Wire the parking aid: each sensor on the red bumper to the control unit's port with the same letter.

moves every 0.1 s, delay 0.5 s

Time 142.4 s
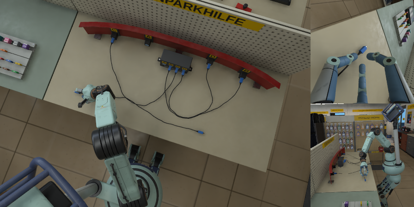C582 R396786305432571516486465593027t500479647i518511647m482511647e460675244

R480513505
R487513503
R492511502
R497507501
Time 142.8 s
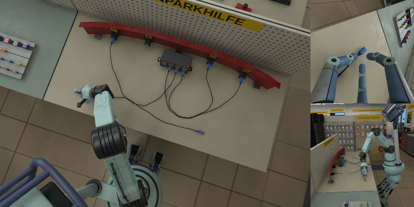C582 R393787306432571516486465593027t500479647i518511647m482511647e459675244

R500505500
R500504500
Rt500502501i495497500m504496500
Rt500502501
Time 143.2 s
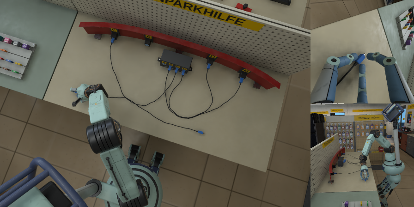C582 R386793308432571516486465593027t500479647i518511647m482511647e454681248

Rt500503501i495497500m504496500
Rt500503501i495497500m504497500
Rt500497501i495497500m500499500
Ri495497500
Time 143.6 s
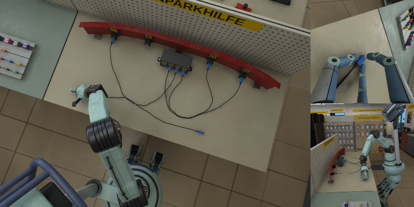C582 R385794308432571516486465593024t500481645i518510647m483511647e453682249

Ri494497499
Rt500497501i494497499
Rt500501500i496498497m504497498
Rt500504499i492496495m508494496
